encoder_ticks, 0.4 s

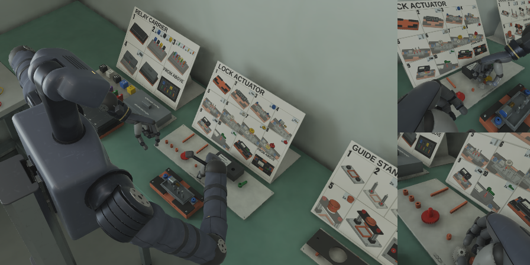R joints 35 16 -62 81 47 -44 24, 492 75 23, -23 34 -91, 83 55 0, 8, tips 18 30 106, 18 64 108, 6 43 75, -10 40 66, -22 40 60. L joints 6 82 -49 125 59 -12 47, 365 219 122, -10 -58 -81, -98 18 0, 14, tips 15 -26 125, 15 -67 126, 7 -44 74, -10 -40 66, -21 -39 60. Torso joints 846. Camera -113 -804 1388, 38 56 -73, 82 -57 -1
2441,2232,1343,2975,2577,1544,2317,8,18,30,106,18,64,108,6,43,75,-10,40,66,-22,40,60,2122,2977,1492,3465,2714,1906,2587,14,15,-26,125,15,-67,126,7,-44,74,-10,-40,66,-21,-39,60,846

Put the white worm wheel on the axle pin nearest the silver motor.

2435,2219,1338,2941,2579,1567,2300,9,18,30,106,18,64,108,6,43,75,-10,40,67,-21,40,60,2123,2977,1492,3465,2717,1906,2584,13,16,-27,125,15,-67,126,7,-44,73,-10,-40,66,-21,-39,60,846
